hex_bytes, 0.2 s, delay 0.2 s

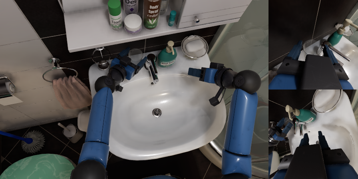R 242 780 372, -45 74 50, 88 46 12, 36. L 8 820 469, 50 38 78, 84 0 -54, 76. Camera 916, 0 93 36, 100 0 0

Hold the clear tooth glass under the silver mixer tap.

8018008018008008009F17FB8037FD800800800800
